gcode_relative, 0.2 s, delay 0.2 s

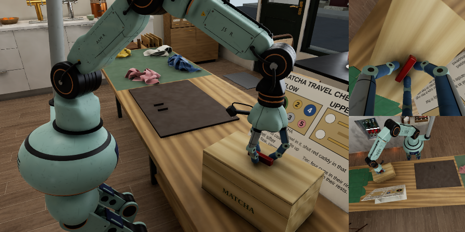R 375 -441 159, -2 -2 -100, 95 30 -2, 36, tips 0 -27 146, 21 13 146, -22 14 146. Base. Camera -55 -878 583, 34 82 -47, 92 -39 -2

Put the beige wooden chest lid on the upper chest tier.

G91 G1 X-0.1 Y-0.1 Z28.8 A0.0 B0.0 C0.0 S37.1
M100 (index) 1.0 0.3 -0.1
